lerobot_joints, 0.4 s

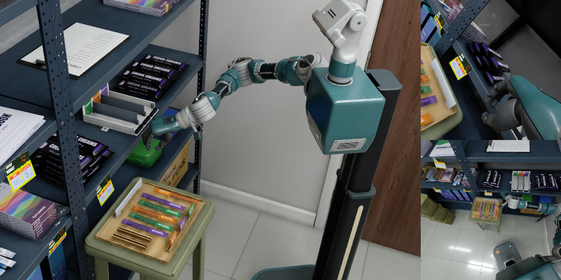R joints 49 52 -63 114 12 -69 60, 597 -176 372, 34 -15 -93, 94 6 33, 16, tips 15 31 125, 23 62 125, 6 62 125, -10 40 66, -21 39 59. Torso joints 772. Base. Camera 695 1293 1536, -16 -78 -61, -99 16 5
{"j1.pos": 49.1, "j2.pos": 51.6, "j3.pos": -63.0, "j4.pos": 114.3, "j5.pos": 12.3, "j6.pos": -68.7, "j7.pos": 59.7, "grip.pos": 17, "thumb_x.pos": 15.0, "thumb_y.pos": 31.2, "thumb_z.pos": 124.8, "index_x.pos": 23.3, "index_y.pos": 62.1, "index_z.pos": 125.5, "middle_x.pos": 6.0, "middle_y.pos": 62.1, "middle_z.pos": 125.5, "ring_x.pos": -9.8, "ring_y.pos": 39.9, "ring_z.pos": 66.0, "little_x.pos": -21.0, "little_y.pos": 39.3, "little_z.pos": 59.2, "t1.pos": 772.0, "forward.pos": 0.0, "left.pos": 0.0, "turn_left.pos": 0.0}

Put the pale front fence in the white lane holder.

{"j1.pos": 48.0, "j2.pos": 38.1, "j3.pos": -60.8, "j4.pos": 106.3, "j5.pos": 6.2, "j6.pos": -79.6, "j7.pos": 72.3, "grip.pos": 16, "thumb_x.pos": 15.0, "thumb_y.pos": 30.9, "thumb_z.pos": 124.8, "index_x.pos": 23.3, "index_y.pos": 62.0, "index_z.pos": 125.5, "middle_x.pos": 6.0, "middle_y.pos": 62.2, "middle_z.pos": 125.5, "ring_x.pos": -9.8, "ring_y.pos": 39.9, "ring_z.pos": 66.0, "little_x.pos": -21.0, "little_y.pos": 38.9, "little_z.pos": 59.7, "t1.pos": 772.4, "forward.pos": 0.0, "left.pos": 0.1, "turn_left.pos": 0.0}
